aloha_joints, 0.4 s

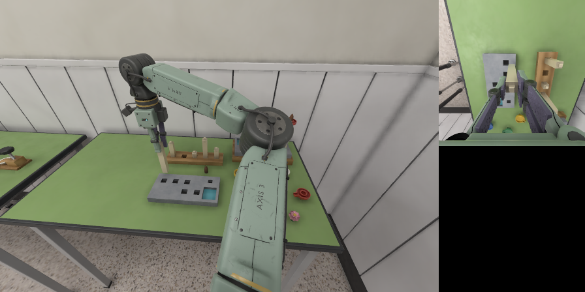R joints 29 110 -78 85 -72 103 -20, 741 153 180, 1 -1 -100, 99 -17 1, 19. Torso joints 585. Base. Camera 243 -8 530, 80 -8 -59, -9 -100 0
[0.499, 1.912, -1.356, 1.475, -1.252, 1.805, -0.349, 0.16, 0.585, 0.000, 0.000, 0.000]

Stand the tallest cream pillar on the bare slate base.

[0.515, 1.893, -1.362, 1.562, -1.246, 1.775, -0.277, 0.08, 0.585, 0.000, 0.000, 0.000]
